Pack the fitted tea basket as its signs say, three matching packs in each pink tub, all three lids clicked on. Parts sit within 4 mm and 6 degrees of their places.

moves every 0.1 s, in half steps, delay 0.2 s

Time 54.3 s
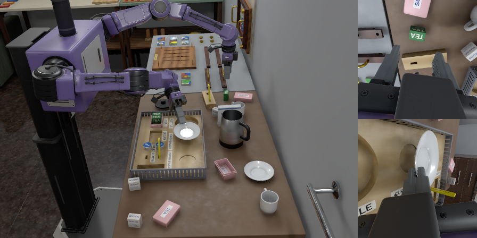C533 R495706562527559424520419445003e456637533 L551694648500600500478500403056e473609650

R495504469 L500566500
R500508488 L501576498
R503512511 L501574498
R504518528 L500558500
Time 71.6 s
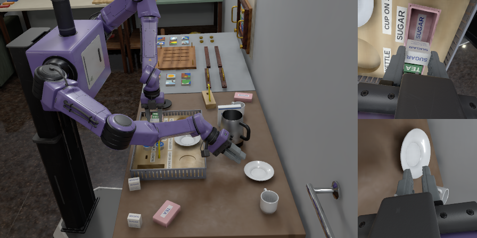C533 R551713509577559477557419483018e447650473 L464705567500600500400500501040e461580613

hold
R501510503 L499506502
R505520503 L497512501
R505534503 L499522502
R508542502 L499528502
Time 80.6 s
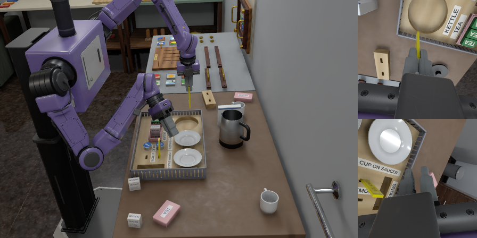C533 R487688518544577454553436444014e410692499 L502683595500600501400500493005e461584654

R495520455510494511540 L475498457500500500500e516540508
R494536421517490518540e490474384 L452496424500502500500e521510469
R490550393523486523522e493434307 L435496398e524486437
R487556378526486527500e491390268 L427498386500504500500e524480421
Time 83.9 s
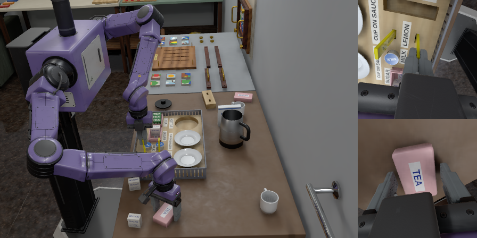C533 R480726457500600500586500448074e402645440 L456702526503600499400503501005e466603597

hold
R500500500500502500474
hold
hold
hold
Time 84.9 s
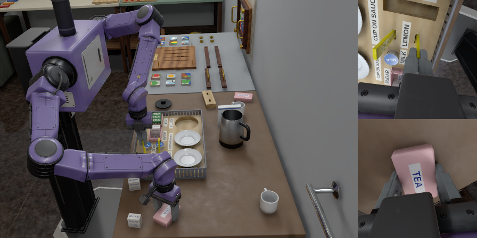C533 R480726457500600500585500448057e402645440 L456703526504600499400504501006e466603597

hold
L500492500
L500480500
L500462500
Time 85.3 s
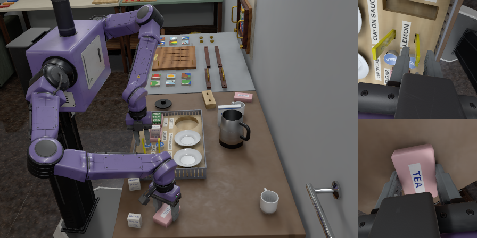C533 R480726457500600500585500448057e402645440 L456703527504600499400504501027e466603597

L502440501e500474519
R499494502 L509432505502506501500
R499482502 L520434510502514501500
R501462503 L540448519502524501500
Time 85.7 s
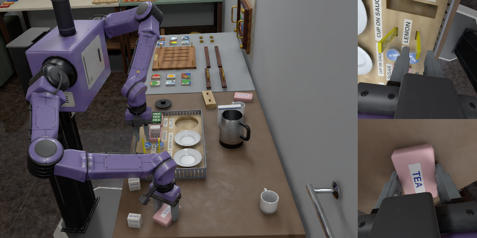C533 R480726457500600500585500448057e402645440 L456696527504600499400504501027e466600598

R500438507500498500500 L555460529503536499500
R500420516 L569472537504544500540
R496412530499496502500 L576480541504548500540e526520553
R493414547499494502500 L578488540504550500540e526528553
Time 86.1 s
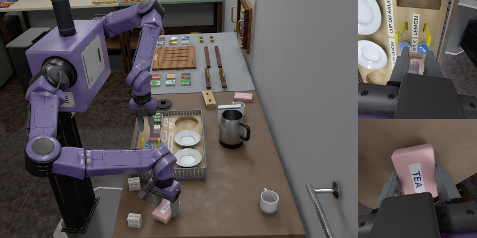C533 R480720458500600500585500448057e401643439 L462688530503600500401503515029e467597604

R492418563499492502500 L578490540505550499527e522526548
R491424581500490500500 L578494540505550499500e520528545
R489430596500488500500 L578494540504550498500
R486440613500486500500e530512509 L578498540504550498500
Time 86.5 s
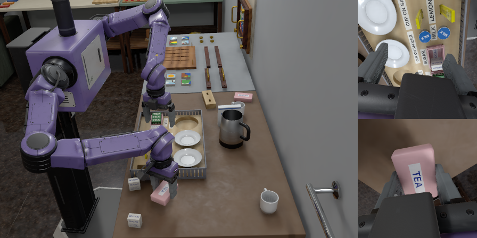C533 R479706465500600500587500451057e401639438 L475685536503600501409502542094e472600613

R486448624500484500500e543520514 L580498541504550498500
R483456632500484500500e553528520 L580500541504550498500
R484464635502484501500e565528528 L580500541504552498500
R482472639502484501500e574526533 L578502540505552496500
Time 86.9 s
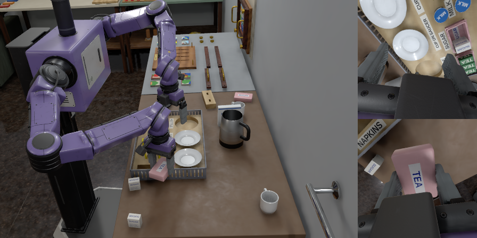C533 R477696484500600499591499458057e405639439 L488685543505600503425502566094e474605620

R482478639502484501500e582528542 L578502540505550496500
R482480641500484500500e588526548 L581502540503550495500
R484484640500482500500e592526560 L579502539502550497500
R482488641500482500500e596522570 L581502540502550497500
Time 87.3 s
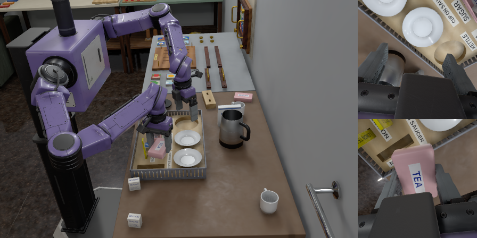C533 R474691506500600500594500466057e416644443 L501685549507600503447501585094e476609626

R482492641500482500500e595518578 L578502540502550497500
R482496641500484500500e593514586 L578500540501550494500
R482498641500484500500e588512595 L578500540501552494500
R482500641502484501500e581512602 L579500539501550494500
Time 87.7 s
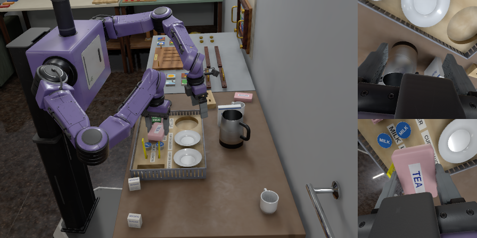C533 R471690529500600499597500476057e431648454 L514685556509600502473501596094e477614630

R482504641502482501500e574512610 L578502538500550496500
R482508641503482499500e563514615 L573502534500546496500
R482514639501482498500e553514621 L563502531500542496500
R483522637501484498500e539520622 L550500526500532496500
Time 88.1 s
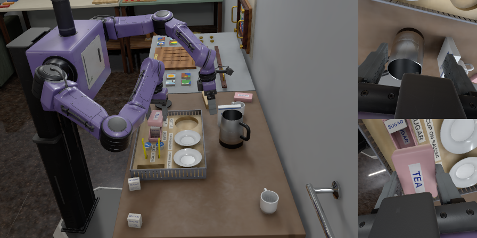C533 R469690549500600499599500483057e446649470 L526685561512599500498500600094e477619633

R483532630500484500500e525526620 L536500517499522497500
R485542617503486499500e509534608 L522500511501514498500
R487552599503488499500e498540592
R490560575503492499500e486544569
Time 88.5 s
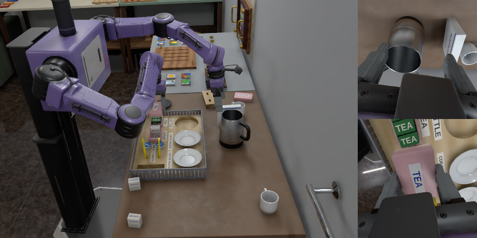C533 R466694574500600498600500494057e454652491 L535686566513599497519500598094e477622634

R492566551e480546549
R496562530e478542529
R499552513502498501500
R500534504
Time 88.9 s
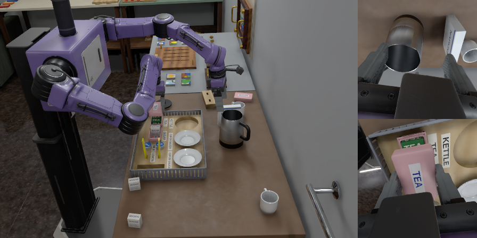C533 R464703587500600499600500499057e453658504 L536686566514599497522500598094e477622633

R502518501
hold
hold
hold
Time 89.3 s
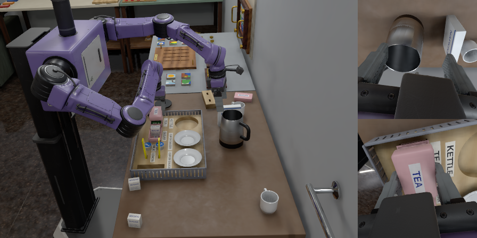C533 R464709588500600499600500500057e450662506 L536686566514599497522500598094e477622633

R499506497
R499512497
R499520497
R498524499
R498526499e489516503
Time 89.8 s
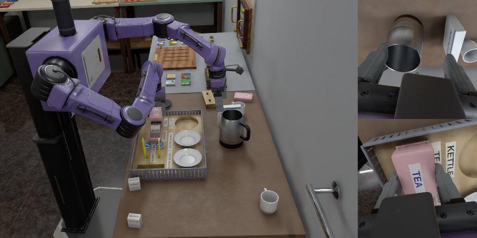C533 R464710588500600499600500500057e450663506 L536686566514599497521500598094e477622633

R500524500e487516502
R500522500e489516503
R500520500
R500520500
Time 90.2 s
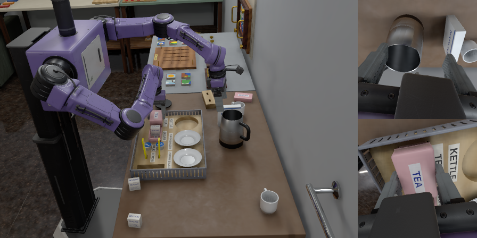C533 R464714587499600499600501500057e449665506 L536686566514599497521500598094e477622633

R498522499498500499500
R498524499 L502500501
hold
hold
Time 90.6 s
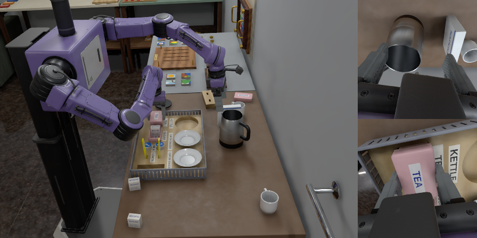C533 R464715587500600500600500500057e448666506 L536686566514599497521500598094e477622633

hold
R500512500
R500502500
R500492500
R498484499e504494500
R498484499
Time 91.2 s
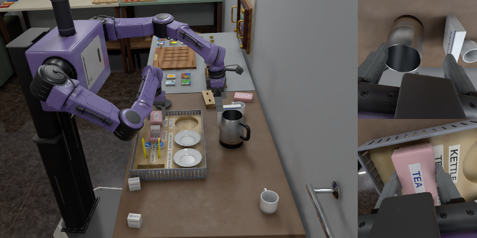C533 R464715587500600500600500500057e448665506 L536686566514599497521500598094e477622633

hold
hold
hold
hold
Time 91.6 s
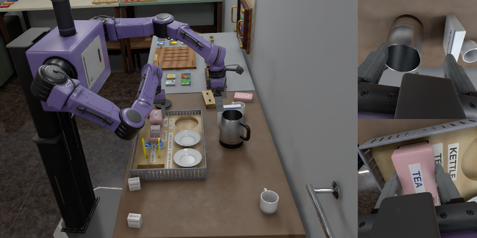C533 R464713587500600499600500500057e449665506 L536686566514599497521500598094e477622633

R500504500
R500508500
R500512500
R500512500
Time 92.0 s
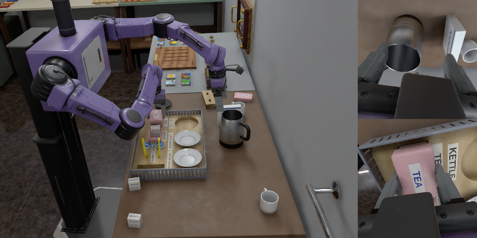C533 R464713587500600499600500500057e449665506 L536686566514599497521500598094e477622633

hold
R500504500500500500511
hold
hold
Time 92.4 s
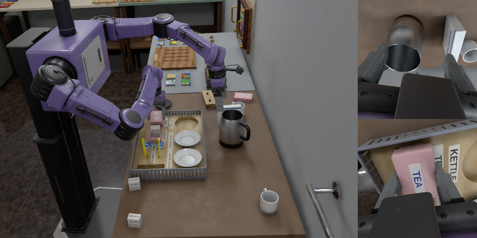C533 R464715587500600499600500500057e448665506 L536686566514599497521500598094e477622633

hold
R500498500 L501500498
R500488500 L506500494
R498474499 L512500488
R499446497e515476498 L526502476
R500420493e523462493 L539504467
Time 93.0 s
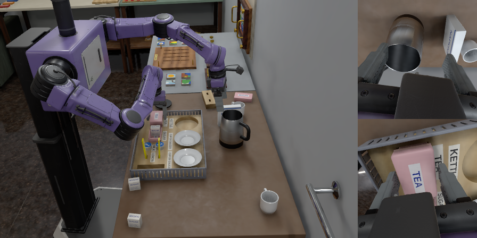C533 R464714587500600499600500500068e448665506 L536686566514599497521500598094e477622633

R497402482500498500500e528450484 L545504460
R495400466e530440469 L544504461
R491414445500496500500e524444449 L533502469
R489430426500496500488e513454428 L522502478
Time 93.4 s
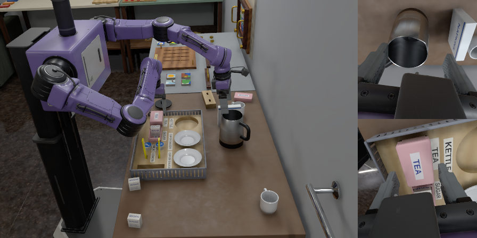C533 R464703587500600499600500500068e452660505 L542686562513599497521500598094e477624624

R484456402499494502500e495472404
R481478384499494502500e477488388
R481494369499494502500e457500374 L503500499
R479504361499494502500e440506371
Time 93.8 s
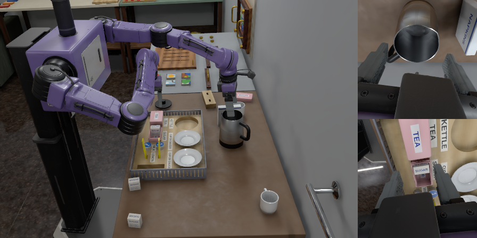C533 R463692578501600500600499502055e454652494 L546687558513599497522500598094e475625614

R476508357499494502500e425506368
R476508357499492502500e411502369
R476508357499492502500e398498375
R477508356499492502500e383490380
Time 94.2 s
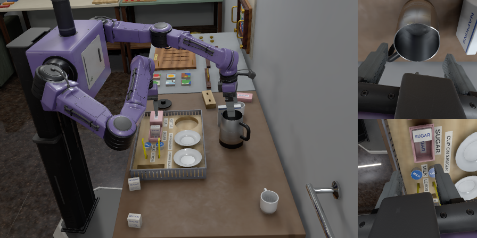C533 R459690555501600500600499506056e446653473 L546687557514599497521500598094e475625613

R477510356497492501500e373480386
R477510356e363468394
R477508356497494501500e357450404
R476510357499494502500
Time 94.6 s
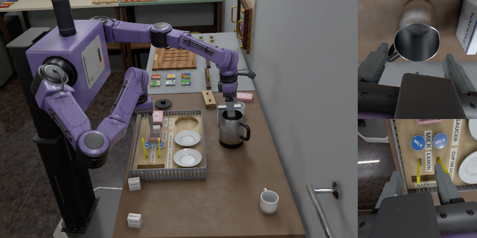C533 R456691532500600501599500510056e428652453 L546687557514599497521500598094e475625613

R478516363499492502500
R479526373500492500500
R483544392
R487562413498496499500
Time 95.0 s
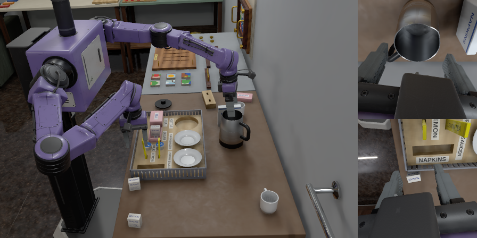C533 R452693508500600500599500513056e404642439 L546687557514599497521500598094e475626613

R491576441498496499500
R495580462
R495568481
R498548492
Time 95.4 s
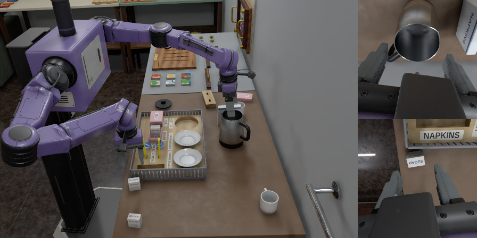C533 R449702493500600500599500516056e390630435 L546687557514599497521500598094e475626613

R498526499
R500510500
hold
hold
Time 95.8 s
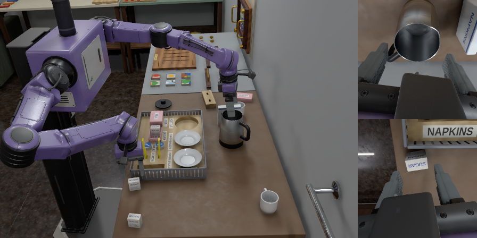C533 R449711490500600500598500517056e390632436 L546687557514599497521500598094e475625613

L498508499
L498520499
L498536499
L498548499
L500546500
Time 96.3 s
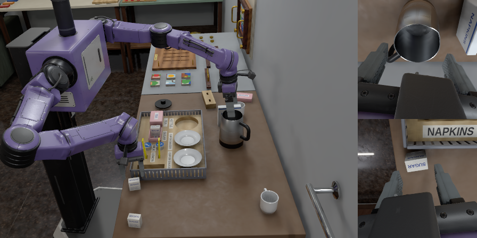C533 R449711490500600500598500517056e390632436 L546688557514599497521500598094e475626613

L500536500
L500522500
L500512500
hold
